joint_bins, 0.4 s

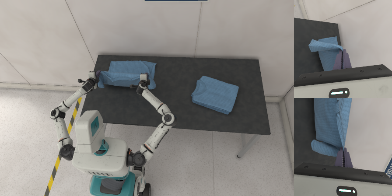R joints 115 38 -107 88 -123 54 -24, 726 -206 1113, 87 0 -50, 50 0 87, 3. L joints 90 35 -71 87 -138 70 142, 729 189 1114, 87 0 -50, 50 -1 87, 4. Torso joints 315. Base. Camera -326 -461 2553, 50 14 -86, 11 -99 -9

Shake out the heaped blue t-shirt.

128 130 128 132 125 129 131 11 127 130 128 132 127 129 130 10 128 128 128 128
